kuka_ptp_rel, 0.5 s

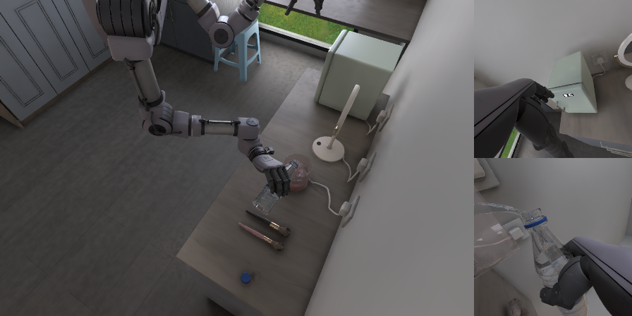R joints -7 -1 90 79 68 -96, 414 -425 122, 18 -85 -49, 41 -39 83, 35, tips 16 18 124, 22 65 125, 5 71 125, -13 76 122, -33 73 109. L joints 34 -16 110 -16 -106 -6, 555 198 383, 0 0 -100, -100 0 0, 96, tips 15 12 123, 26 -105 124, 5 -106 125, -16 -106 122, -40 -102 103. Torso joints 589. Base. Camera 248 -839 930, 3 57 -82, 100 -5 0

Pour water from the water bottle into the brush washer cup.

R: PTP_REL {A1 -0.05, A2 -0.25, A3 0.19, A4 -0.85, A5 -0.05, A6 -1.03}
R: GRIP(20.4)
